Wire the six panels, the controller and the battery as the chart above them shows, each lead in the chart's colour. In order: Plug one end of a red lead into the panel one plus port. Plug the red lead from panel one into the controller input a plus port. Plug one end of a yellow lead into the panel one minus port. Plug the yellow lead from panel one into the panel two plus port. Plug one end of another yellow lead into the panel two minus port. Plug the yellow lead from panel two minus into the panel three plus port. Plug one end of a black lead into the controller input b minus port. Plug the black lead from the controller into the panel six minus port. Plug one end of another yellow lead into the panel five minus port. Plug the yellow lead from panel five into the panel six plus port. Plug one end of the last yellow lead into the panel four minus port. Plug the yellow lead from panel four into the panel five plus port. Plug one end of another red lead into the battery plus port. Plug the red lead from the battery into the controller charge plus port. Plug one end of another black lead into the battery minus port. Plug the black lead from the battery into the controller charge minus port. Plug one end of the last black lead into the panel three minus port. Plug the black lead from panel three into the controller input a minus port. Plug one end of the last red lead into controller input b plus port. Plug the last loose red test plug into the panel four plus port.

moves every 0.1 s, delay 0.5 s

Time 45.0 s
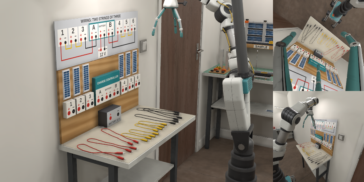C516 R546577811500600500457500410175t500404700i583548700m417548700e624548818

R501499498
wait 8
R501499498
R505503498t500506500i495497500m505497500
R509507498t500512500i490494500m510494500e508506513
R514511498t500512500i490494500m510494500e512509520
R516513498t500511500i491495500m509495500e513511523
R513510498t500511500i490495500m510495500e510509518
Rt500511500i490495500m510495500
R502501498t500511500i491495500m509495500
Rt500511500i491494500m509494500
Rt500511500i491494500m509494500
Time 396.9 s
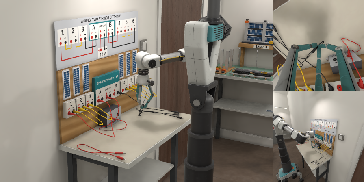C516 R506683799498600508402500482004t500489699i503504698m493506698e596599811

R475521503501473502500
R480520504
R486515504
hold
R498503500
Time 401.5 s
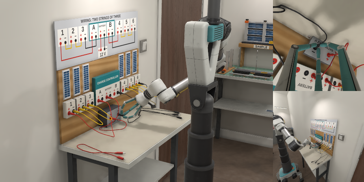C516 R480695803432564536454500411012t500487700i511507700m489506700e611618798

R499498499i495498500
Rt500507499i495498500m505497500
R499498499501500500500t500504498i496498498m504498498
Rt500512495i487492494m513492494
Rt500518493i479488490m521488490
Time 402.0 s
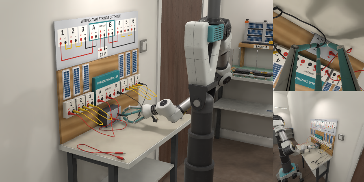C516 R481697803419532549448500415012t500487700i511505700m489506700e616630784

Rt500520492i475486489m523486489
R498498500i476486488
R497498501
R495498503
R494498504
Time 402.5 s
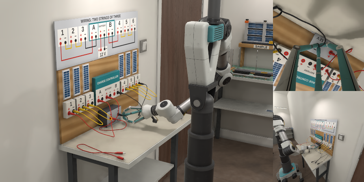C516 R481697803419531550448500415003t500493700i508505700m494504699e616631784

R493498505
R492499507
R491499507
R491499507
R489499508
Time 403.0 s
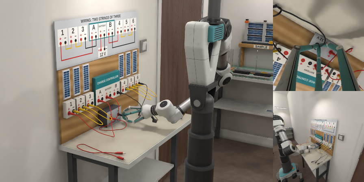C516 R480696803419531549448500415001t500495699i508506700m495504699e615631784

R488499509
R487499510
R486500511
hold
hold
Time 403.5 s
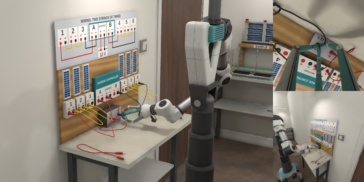C516 R479696804419531549448500414001t500495699i509505700m496504698e614631784

hold
R493501505
R498502500
R501502498
R503502497i478483489m518487492
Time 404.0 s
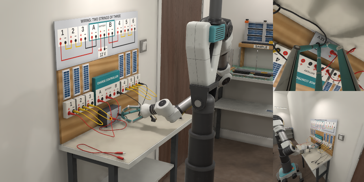C516 R479696804419531549448500414000t500495698i506508699m498504696e614631784

R503502497t500511495i485487492m512491494
R504502496t500499499i499494497m499499499
R506501495t500490501i508499500m490504502
R509498494499500499500t500489501i511501501m489505502
R513490493496503495500t500490501i511501501
R516480493493507489500t500496500i504502500
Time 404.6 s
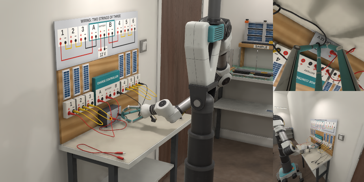C516 R479696804419531550448500415000t500495699i505508700m498504698e615631784

R523473493488515484500t500501500e510490507
R531471493484523480500t500502500i499500500
R539473494481529480500t500501500i498499500
R544476497480532480500i499499500
R547478501479533483500
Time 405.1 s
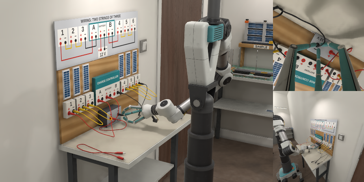C516 R482696802420533550447500415019t500483700i514508699m487507699e617630784

R547480505478534485500
R548482509477534488500
R549484511477535491500
R550486514477536493500
R550489515477536496500e509498499
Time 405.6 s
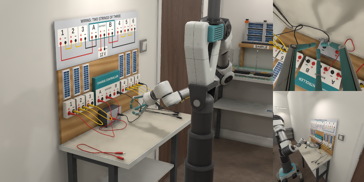C516 R497686802450563560423499436019t500484700i514508699m486508699e618629785

R549491517477536498500e516495499
R549494518477536501500e526484508
R549496518477536504500e537470516
R549497518478537506500t500503500i498499500m502499500e548456522
R548498517481537507500t500503499i497498499m504498499e553450517
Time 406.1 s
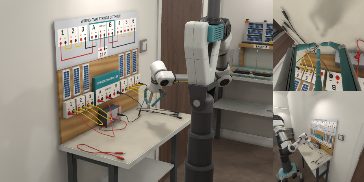C516 R523681806493589545401499487019t500484699i514508699m486508699e617631783

R546500516484538508500t500508497i490494496m511494496e551463501
R543502514490540506500t500501500i499500500m501499500
R542505513496542504500t500506499i493496498m507496498
R539507513499543501500t500497502i504502503m495503503
R536509512500544500500t500502499i497498499m503498499
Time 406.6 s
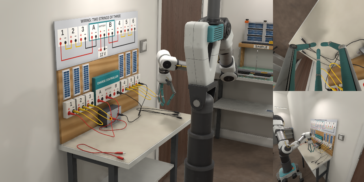C516 R543680811505599515406499535019t500484699i514508699m486508699e628623787

R531510512500544499500t500496501i504503502m495503502
R526511511501544499500
R520512510501544499500e501514481
R515512509501545499500e501509488
R509511510500545499500e495511491
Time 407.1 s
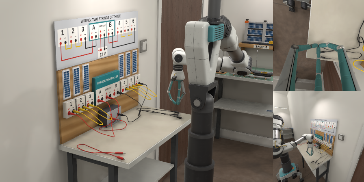C516 R561682817500600499442500582003t500491698i507504698m494503698e645616781

R503510510500544500500e486518490
R497508509500540500500e484516494
R493505508501534500500e489507502
R490502507501525500500e491500509
R489499507501516500500
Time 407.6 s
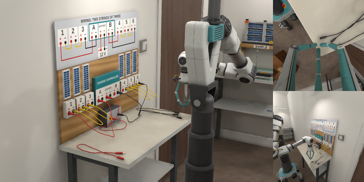C516 R572687822500600500505500600012t500487699i510506699m489506700e647624771

R492498504500508500500
hold
hold
hold
R491511499501502500500
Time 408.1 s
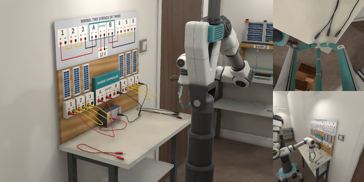C516 R571691827500600500557501582012t500487699i510507699m489506700e642628770

R482524500501505500500
R478534500501506500500
R482534500501505500500
R489527499
R496518498
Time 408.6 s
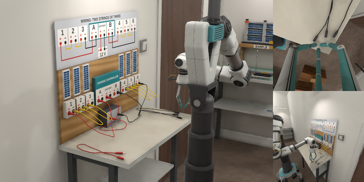C516 R569690828500600499563501578012t500487699i510507699m489506700e640629771

R499511499
R500509499500500500500
R500506499
Rt500502500i498498500m502498500
R500500498t500499500i496497500m500499500
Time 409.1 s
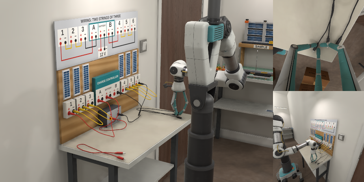C516 R562703828500600500568500573012t500487699i511507699m489506700e633633770

R500499498
Ri496497500
Ri496497500
Ri496497500
Ri495497500
